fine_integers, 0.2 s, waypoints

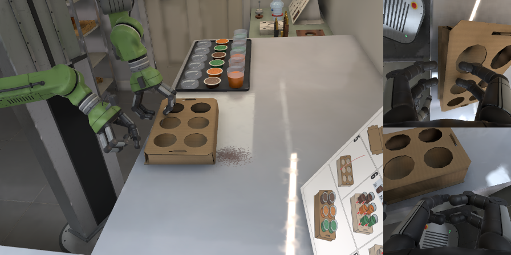R 327 -82 21, 70 12 -71, 17 -98 0, 0, tips 0 0 147, 18 11 108, -18 11 108, -18 -11 108. L 312 54 38, 32 -5 -95, 83 49 25, 36, tips 18 27 133, 18 -25 133, -18 -25 133, -18 25 133. Base. Camera 879 -559 545, -49 66 -56, 84 54 -9
32674,-8164,2111,-28301,-2458,-11725,0,42,-1,14654,1842,1117,10842,-1842,1115,10818,-1842,-1126,10827,31182,5369,3757,14382,24345,1691,3621,1840,2728,13336,1842,-2493,13332,-1842,-2468,13312,-1842,2491,13301,0,0,0

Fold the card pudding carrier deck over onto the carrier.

32678,-8177,2100,-28306,-2459,-11721,0,49,-9,14658,1842,1143,10863,-1842,1126,10841,-1842,-1136,10820,31505,5545,3363,14160,24039,2426,2196,1840,2028,12736,1842,-1493,12532,-1842,-1467,12512,-1842,1491,12501,2,-5,3
